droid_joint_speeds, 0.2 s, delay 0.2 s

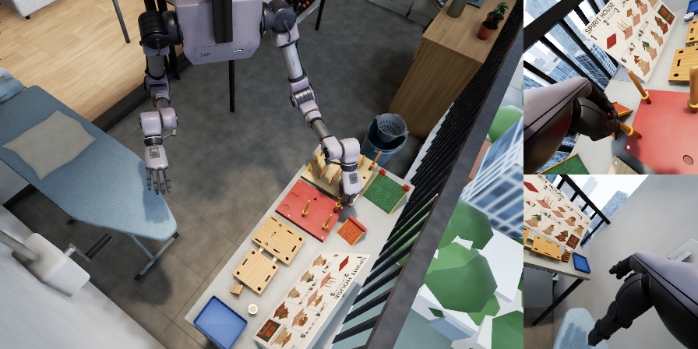R joints -20 8 135 0 -55 1, 419 -301 260, 39 -10 -91, 92 9 39, 96, tips 15 -12 123, 26 105 124, 5 106 125, -16 106 122, -40 102 103. L joints 17 17 82 18 -60 -3, 582 390 141, 3 0 -100, -100 0 -3, 4, tips 18 -41 124, 22 -60 125, 5 -60 125, -11 -40 66, -27 -38 60. Torso joints 619. Base. Camera 1116 -177 1381, -49 18 -85, 26 96 6

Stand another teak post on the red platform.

[0.00, 0.00, 0.00, 0.00, 0.00, 0.00, 0.00, 0.000, 0.000, 0.000, 0.000, 0.000, 0.000, 0.000, 0.000, 0.000, 0.000, 0.000, 0.000, 0.000, 0.000, 0.000, -0.04, -0.03, 0.01, -0.10, 0.09, 0.01, 1.00, 0.000, 0.000, 0.000, 0.000, 0.000, 0.000, 0.000, 0.000, 0.000, 0.000, 0.000, 0.000, 0.000, 0.000, 0.000, 0.000, 0.000, 0.000, 0.00]
